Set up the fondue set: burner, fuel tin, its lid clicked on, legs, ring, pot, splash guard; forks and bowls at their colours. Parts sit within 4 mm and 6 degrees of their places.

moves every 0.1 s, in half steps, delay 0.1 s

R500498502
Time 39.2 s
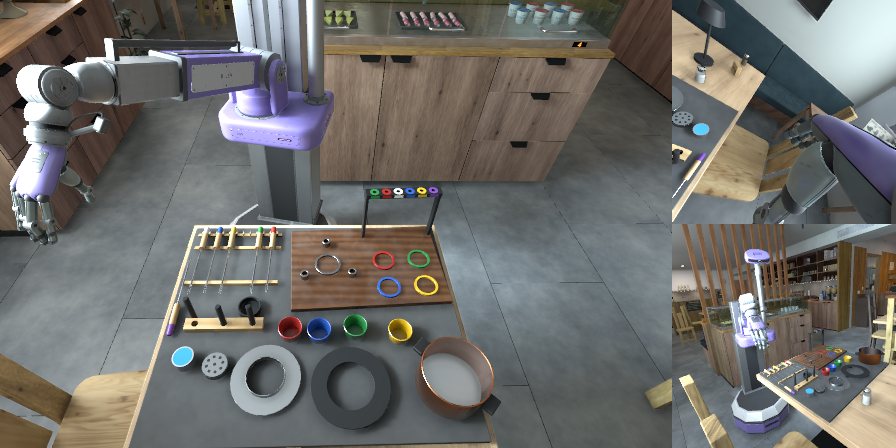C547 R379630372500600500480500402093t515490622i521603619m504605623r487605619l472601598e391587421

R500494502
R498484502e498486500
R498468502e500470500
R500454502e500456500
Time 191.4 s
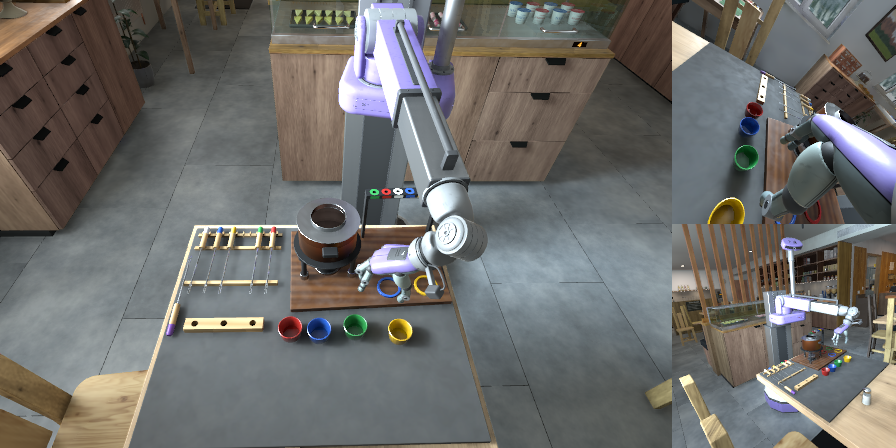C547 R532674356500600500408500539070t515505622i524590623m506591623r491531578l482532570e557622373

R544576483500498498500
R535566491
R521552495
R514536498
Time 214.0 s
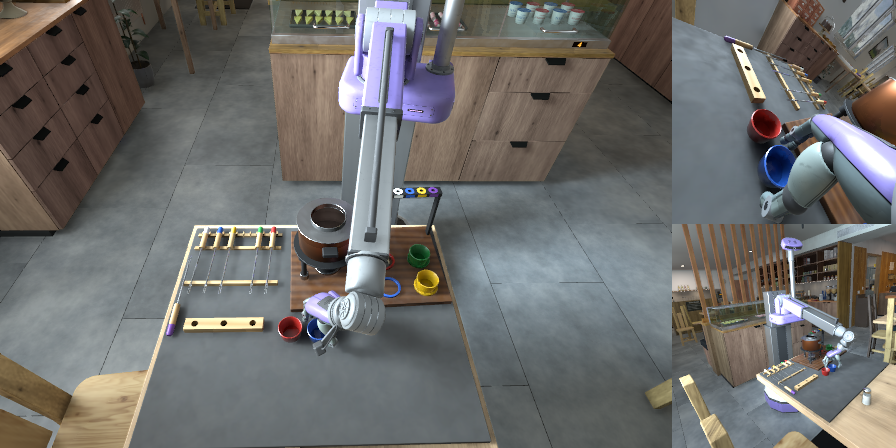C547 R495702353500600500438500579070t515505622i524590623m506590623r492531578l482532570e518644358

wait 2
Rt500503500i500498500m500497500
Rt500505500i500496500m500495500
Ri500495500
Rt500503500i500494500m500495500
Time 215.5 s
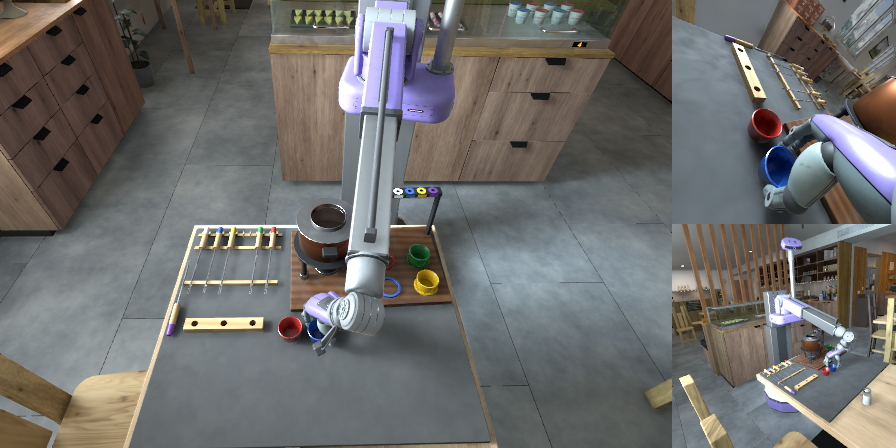C547 R495702353500600500438500579048t515513622i524575623m506575623r492531578l482532570e518644358

Rt501519497i499491499m500493498r500499496l501499496
R500494502t501520496i499491499m500491497r500499496l502499496
R500488502t501519496i499490499m500490497r500499496l502499496
R507480503500498500500m500489497r500499496l501499496
R521474505500496500500i499490499r500499496l501499496
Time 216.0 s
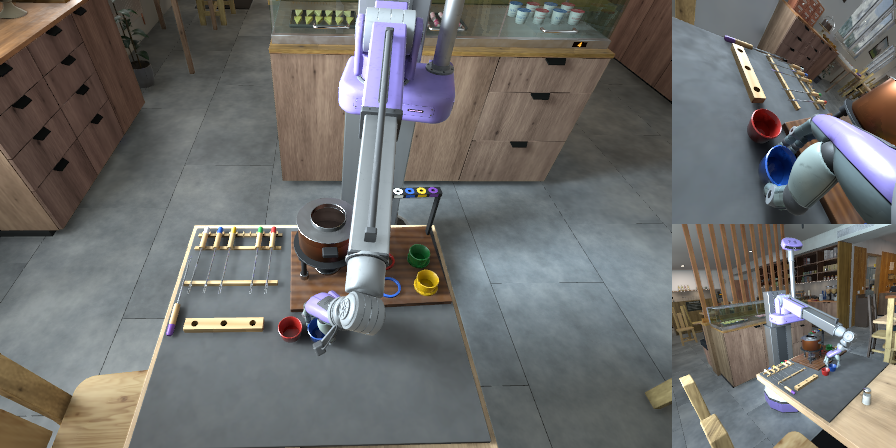C547 R495700353500600500438500579044t515515622i524575623m506575623r492530574l484531565e519643358

R546470509500490500500t501519496r500499496l501499496
R571468518500484500500r500499496l501500497
R589470527500480500500r500499496l500500498
R592474537500478500500m500490498r500499496l500500498
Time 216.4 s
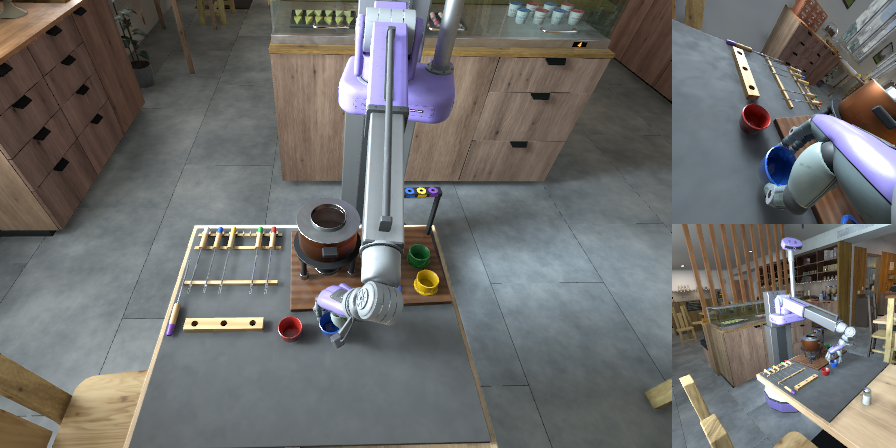C547 R506694355500600500432500573044t515515622i524574623m506575623r492529570l484530560e532637363

R590480547500476500500
R583484554500478500500r500500496l500501499
R578488561500478498500
R573494570500478498500
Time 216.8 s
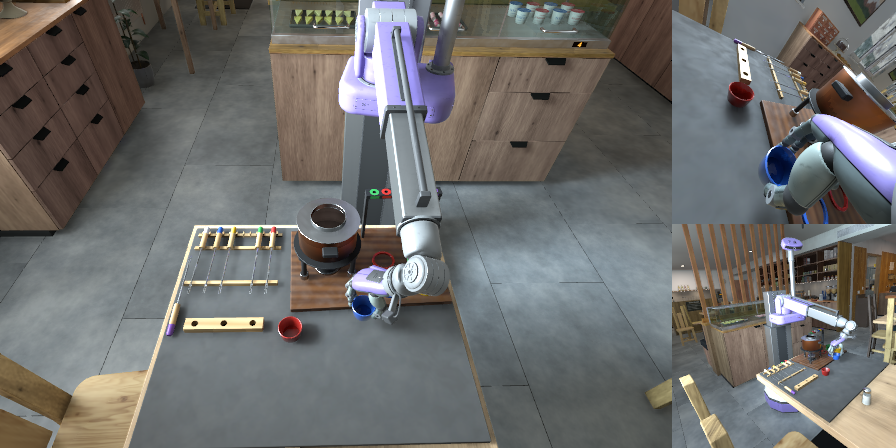C547 R524691365499600499421500561044t515515622i524574623m506575623r492528566l483530558e550634378

R564498573500478498500
R550502567502482500500r500500497l501500500
R535508557502486500500
R520512541500490498500
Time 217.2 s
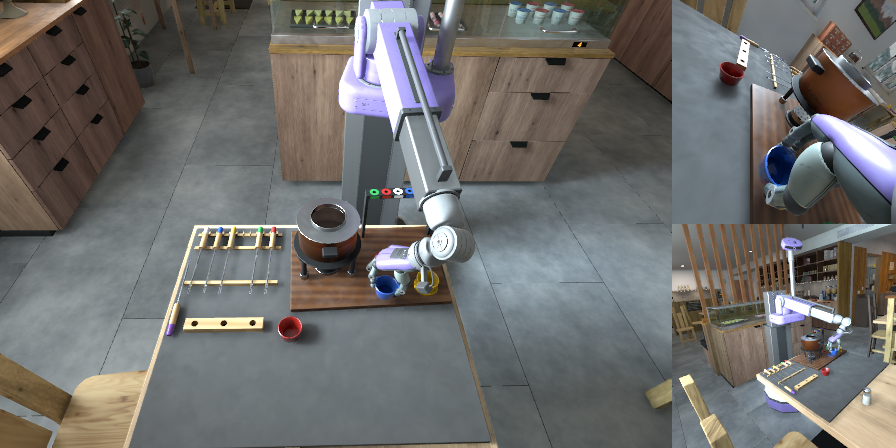C547 R537691379500600500413500549044t515515622i524574623m506575623r492528565l483531557e560635394

R510510527500492498500
R502508514
hold
R498502502
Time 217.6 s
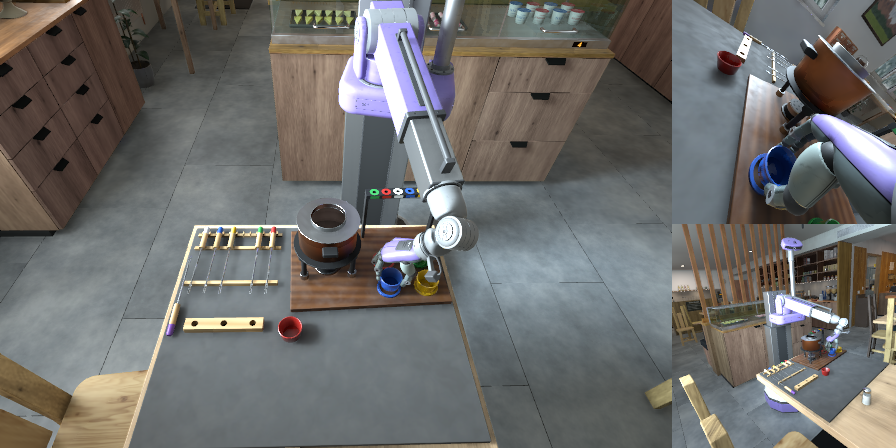C547 R539694384500600499411501545044t515515622i524574623m506575623r492528564l483531557e561636399

hold
hold
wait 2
R498502500500498500500
R498506500502498500500
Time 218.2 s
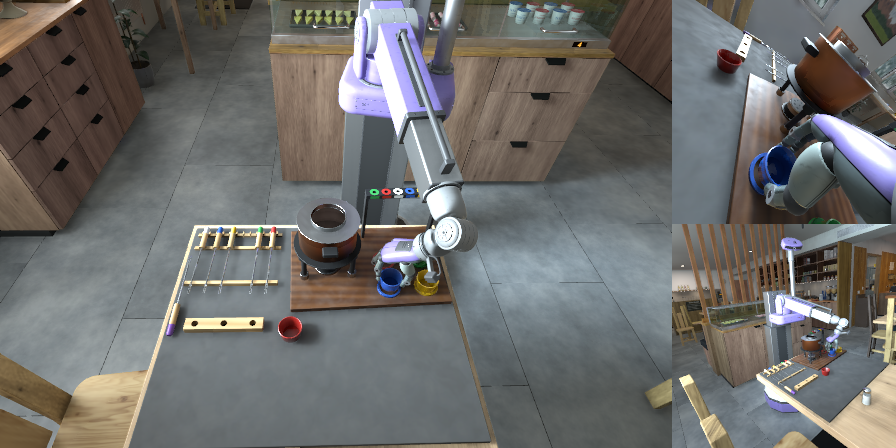C547 R539694384500600500411501545044t515515622i524574623m506575623r492528564l483531557e561636399

R498510500
R498510500
R498510500
R498506500
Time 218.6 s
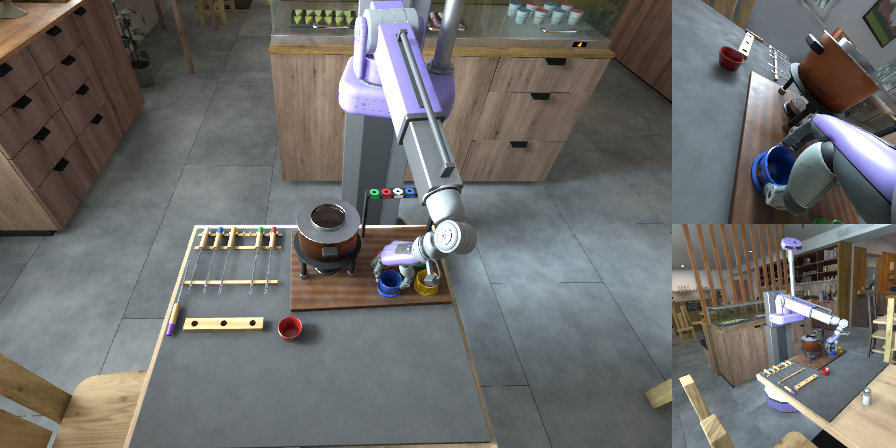C547 R539696383500600501410500544044t515515622i524574623m506575623r492528564l483531557e561639398

R498502502
R498500502
hold
hold
Rt503519496
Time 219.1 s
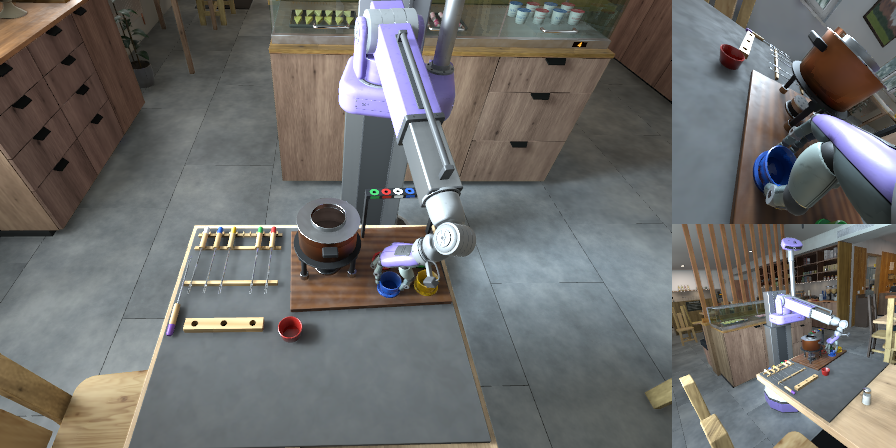C547 R539697383500600500410500544044t515515622i524574623m506575623r492528564l483531557e561639398

hold
hold
Rt500510499i499495500m500495499r500500499
Rt499500500i500499500m500501500r500500501l501500500
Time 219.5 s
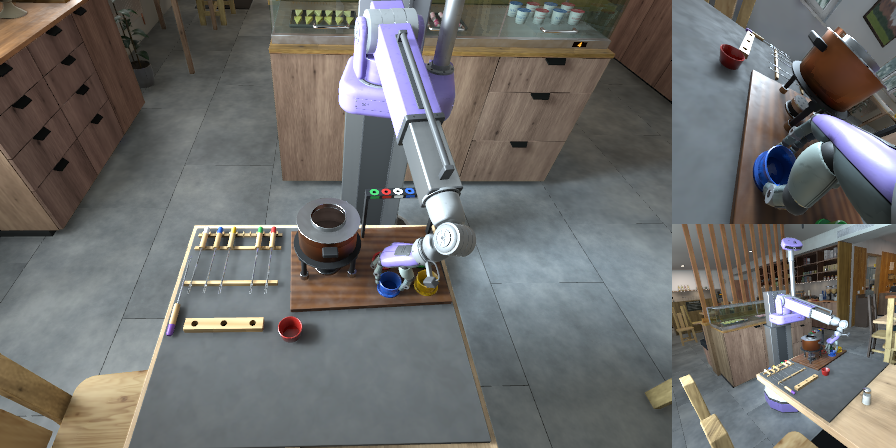C547 R539697383500600501410500544045t516515622i524575623m506575623r492528564l483531557e561639398

Rt499500500i500501500r499500500l499500500
Rt499500500m500501500r500500499l499500500
Rt500499500i500501500m500501500r500500499l500500501
Ri500501500m500501500l501500500
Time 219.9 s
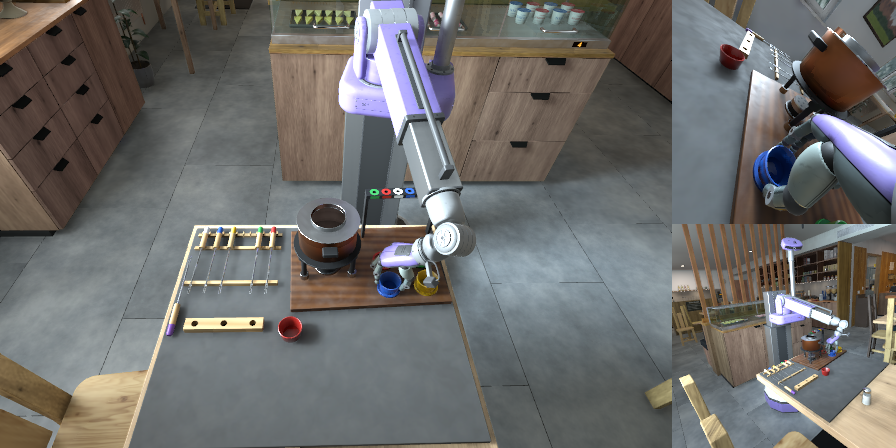C547 R539697383500600500410500544049t515513622i524577623m506577623r492528565l483531557e561639398

Rt500495500i500505500m500505500r500500501l501500501
Rt500493500i500510500m500509500r499501506l500499505
Rt500495500i499509500l500501509
Rt500499500r499503507l500501506
Rt500502500r500502506l499502506
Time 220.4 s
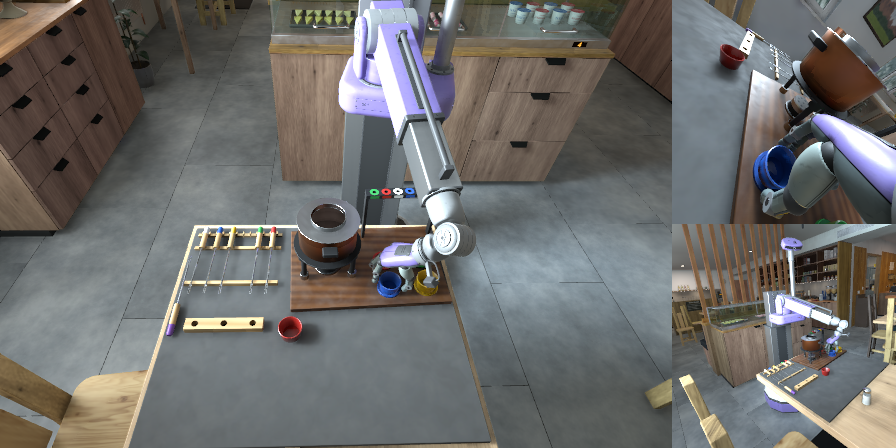C547 R539697383500600501410500544064t515507622i524586623m506586623r492529571l483530562e561639398

Rr500501506l500501506
Rl500501506
hold
Rr500501501
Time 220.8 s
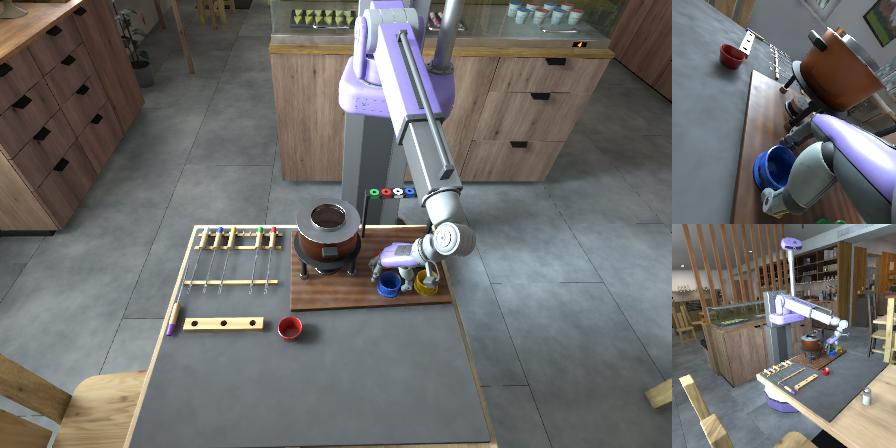C547 R539697383500600501410500544063t515509622i524587623m506586623r492531578l482532569e561639398

hold
hold
R498486502t500496500i500503500m500504500
R496472501
R490462485
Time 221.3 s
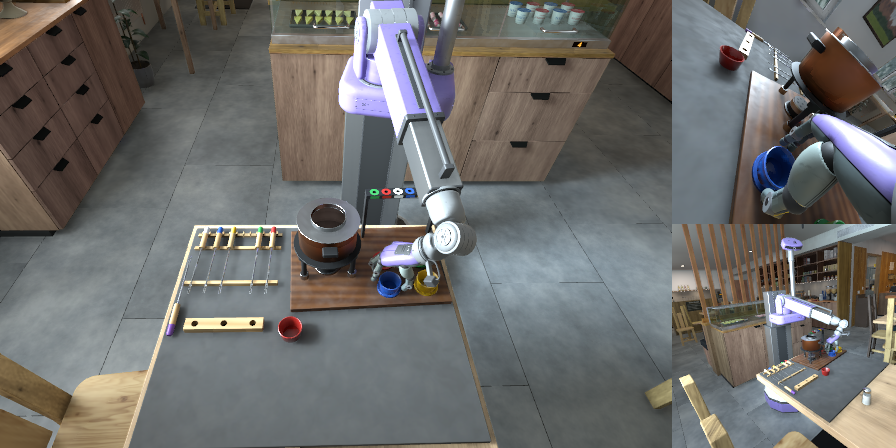C547 R539695383500600501410500544068t515506622i524589623m506589623r492532579l482532570e561637398

R477460467500502500500
R456468448i500501500
R438474434498504500500
R423484433498504500500
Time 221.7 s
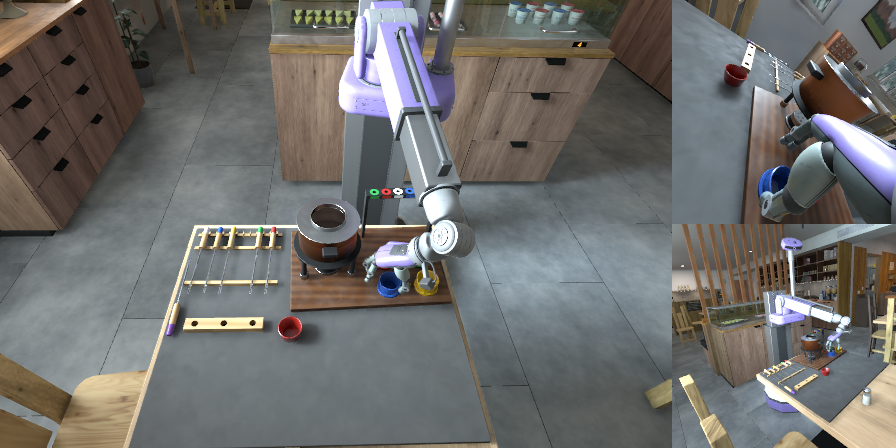C547 R531688373501600501411500546070t515505622i524590623m506590623r492532579l482532570e554632388

R416490440498504500500
R407494447500504500500
R402498456500504500500
R400502464498504502500
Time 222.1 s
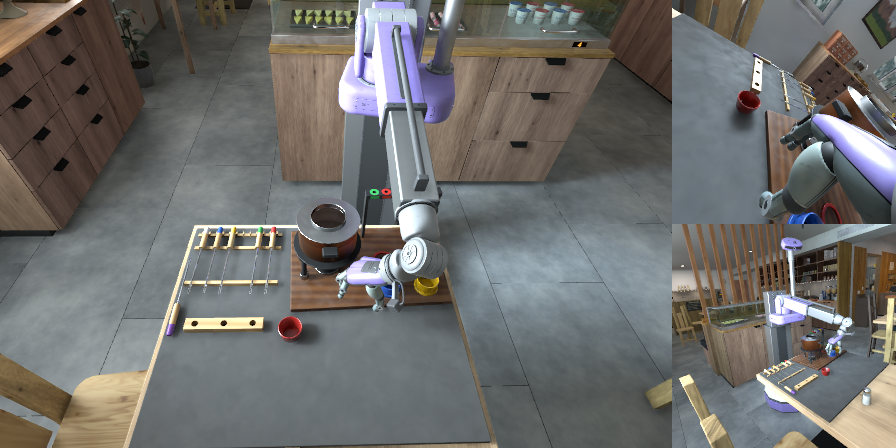C547 R513687362501600501412501548070t515505622i524590623m506590623r492532579l482532570e539631376

R399506471498504502500
R397510477498504500500
R398512483498504500500
R407514490498504502500
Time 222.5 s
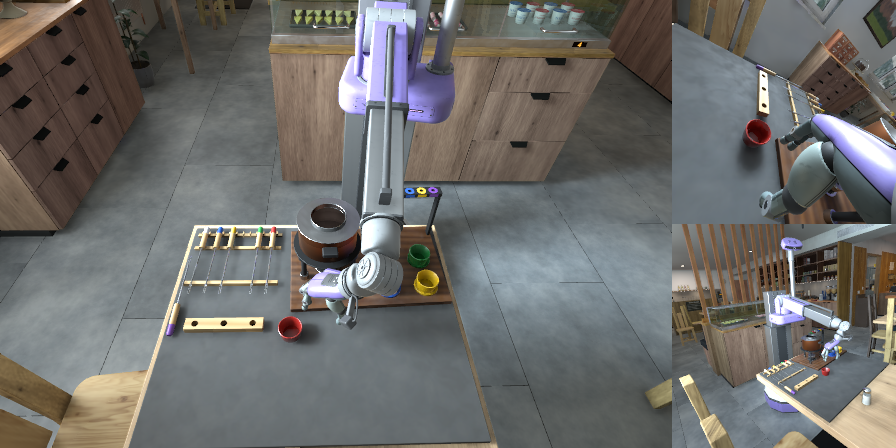C547 R492689356501600500414501551070t515505622i524590623m506590623r492532579l482532570e520633369

R422516495
R445518498
R463516497500502500500
R480510499
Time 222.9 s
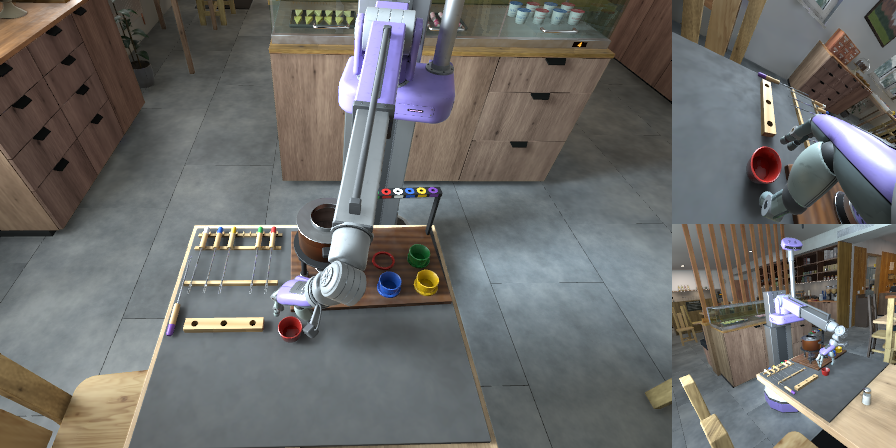C547 R479693354500600500415500552070t515505622i524590623m506590623r492532579l482532570e509637367

R490506499
hold
hold
hold
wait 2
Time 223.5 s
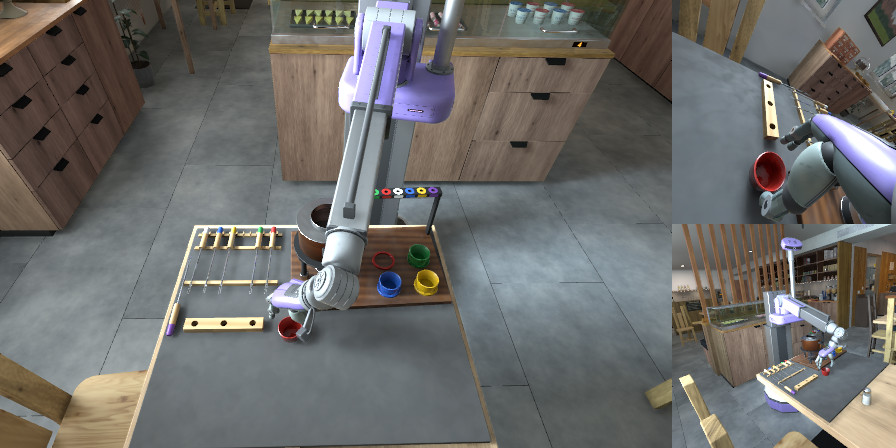C547 R478694354500600500415500553070t515505622i524590623m506590623r492532579l482532570e508638367

R500510500498500500500
R500520500
R500526500
R500526500
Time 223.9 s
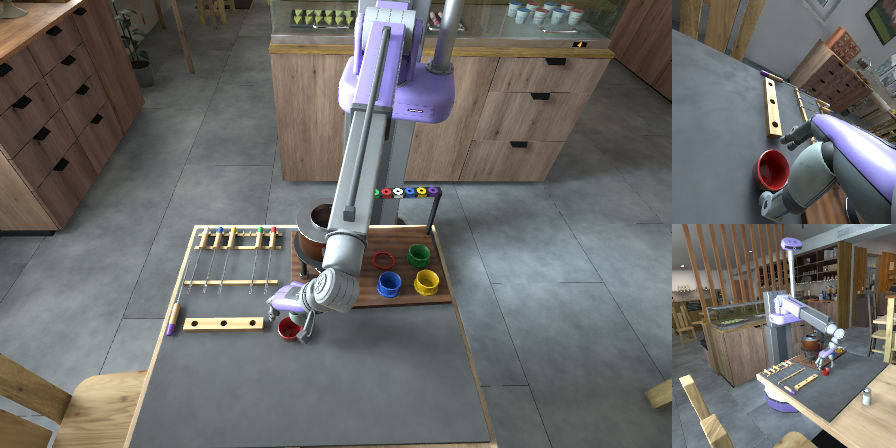C547 R478698354500600500415500553070t515505622i524590623m506590623r492532579l482532570e508641366

R500520502
R500514502
R498506502
R498502502
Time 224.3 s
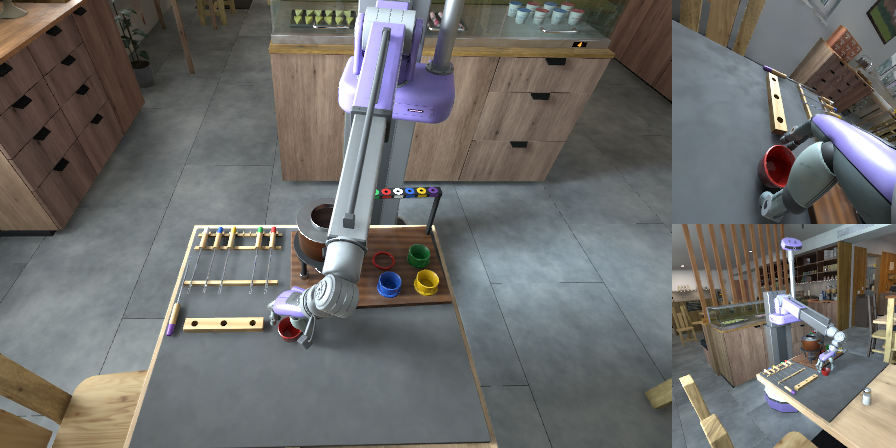C547 R478701354500600500415500553070t515505622i524590623m506590623r492532579l482532570e508644366

hold
R500498502
hold
Rt500504499i500497500m500497499
Rt500506499i500496500m500495499
Rt500505500i500495500m500495500
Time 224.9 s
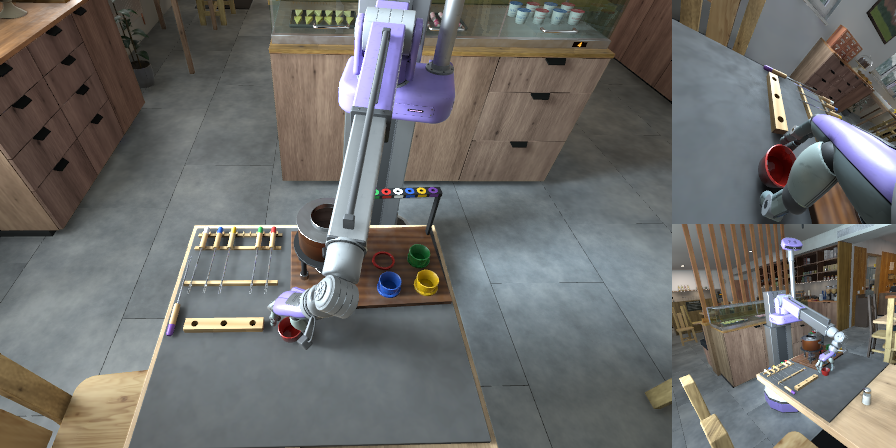C547 R478702354500600500415500553064t515508622i524587623m506587623r492532579l482532570e508644366

Ri500494500m500495500
Rt500502500i500493500m500495500
Ri500494500m500495500
Rt500502500i500494500m500495500
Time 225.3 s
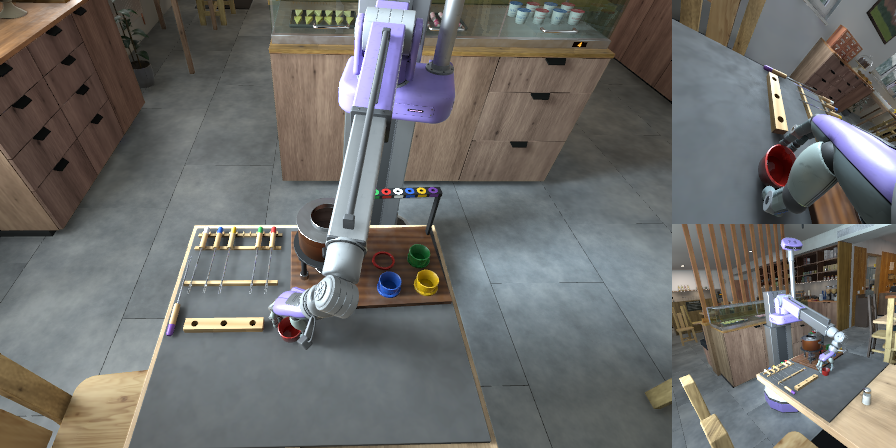C547 R478702354500600500415500553054t515511622i524580623m506581623r492532579l482532570e508644366

Rt500503500i500494500m500495500
Rt500504500m500495500
Rt500504500i500498500m500495500
Rt500499500i500501500m500496500
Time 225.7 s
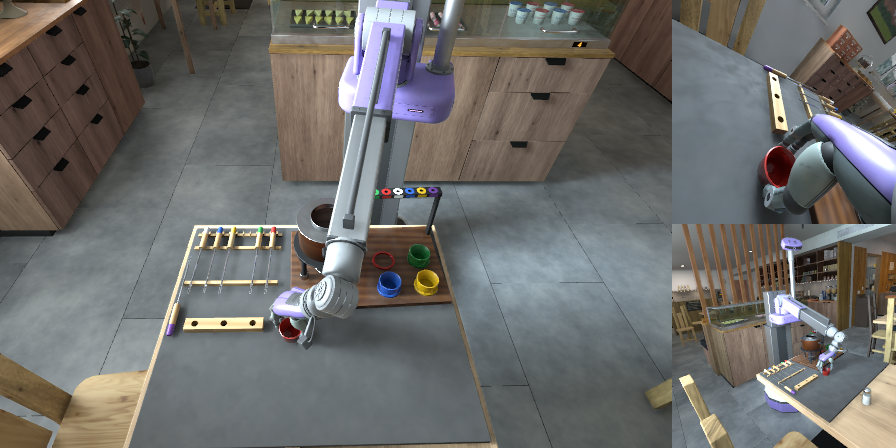C547 R478702354500600500415500553047t515513622i524576623m506576623r492532579l482532570e508644366

Rt500504500i500499500m500499500
Rt500511499i500495500m500496499r500499497l500500498
Rt501519497i499491499m500493498r500499496l501499496
R498494502t501520496i499491499m500491498r500499496
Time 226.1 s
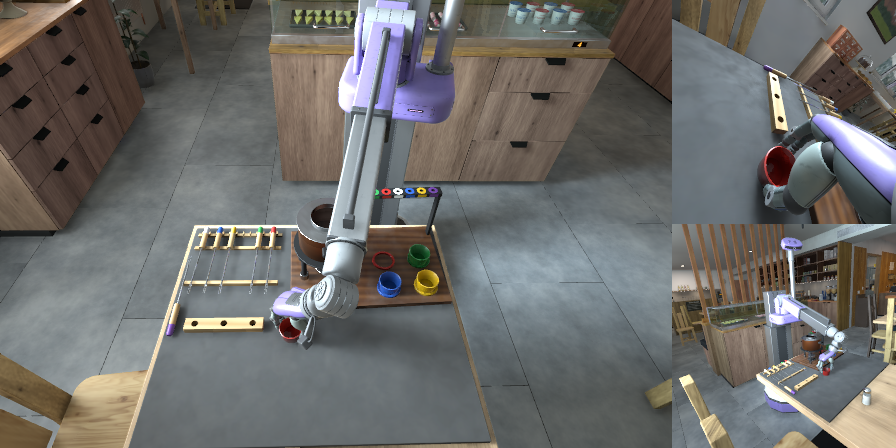C547 R478702354500600500415500553046t515515622i524576623m506575623r492531577l482532568e508644366

R498488502t501520495i499489498m500489497r500499496l502499496
R508478501t501520496i499489499r500499496l501500496
R522468499r500499496l501500496
R547462501r500499496l501500496
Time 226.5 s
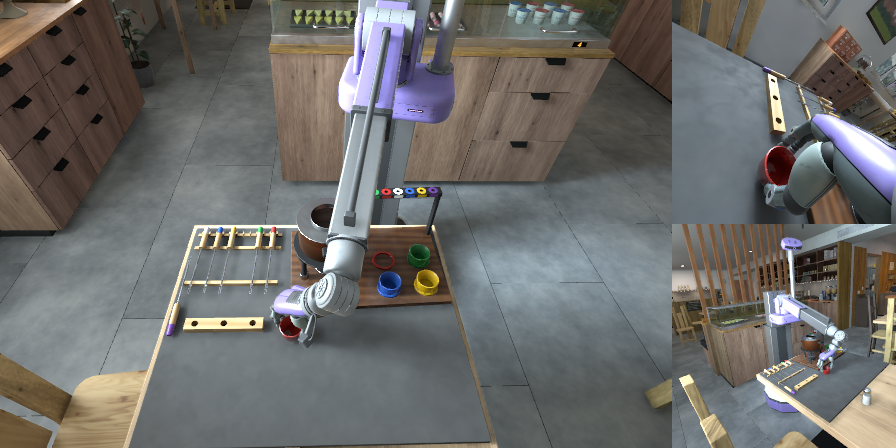C547 R480698353500600499415500553045t515515622i524575623m507574623r492530572l483531563e510641366

R575460503500498500500r500499496l501500496
R596462508r500499496
R603466515500498500500t502520496r500499496l500500497
R603470525500496500500r500499496
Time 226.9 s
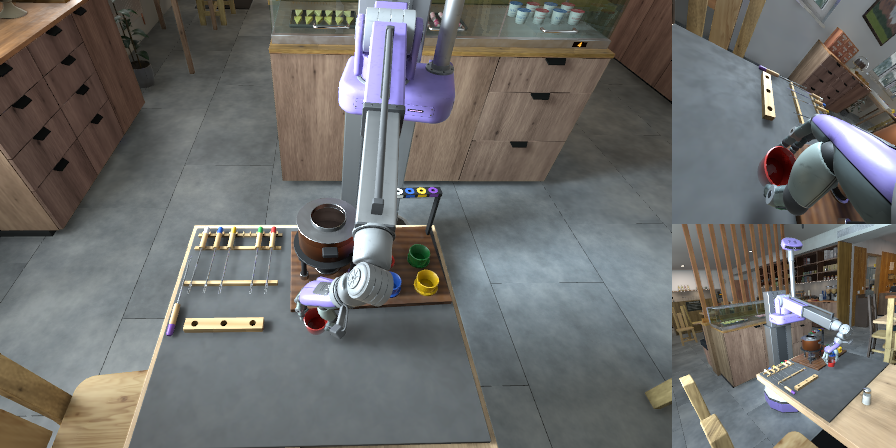C547 R498691355500600499414500552045t515515622i524575623m507574623r492529568l484531558e526634369

R600472536500496500500
R596474546r500500497
R591478555500498498500
R587482566500496498500
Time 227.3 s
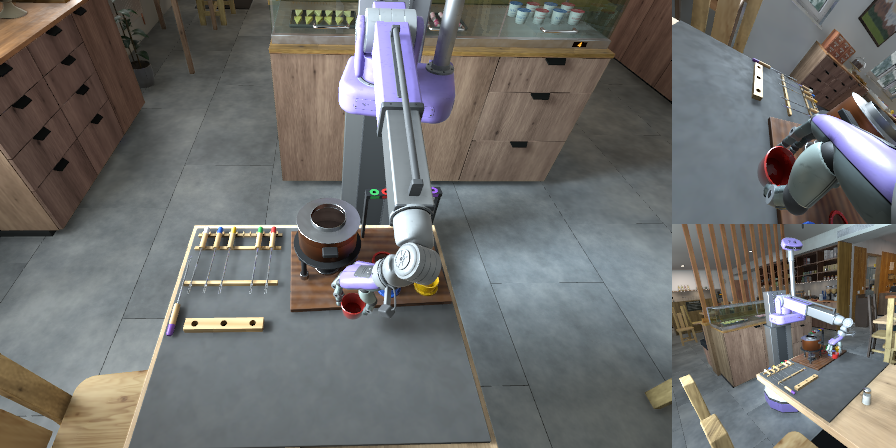C547 R518686363499600499413500550045t515515622i524575623m507574623r492528565l484531557e544630378

R578484575
R565488585502496498500
R555494595
R544502603502496500500
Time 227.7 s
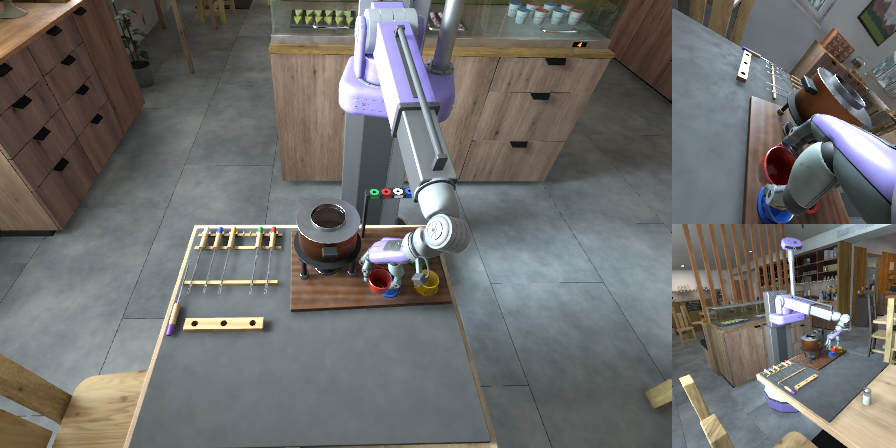C547 R533683380500600499412500547045t515515622i524575623m507574623r492528565l484531557e556627396

R532510604
R519520598500498498500
R508528584500498498500
R501534563
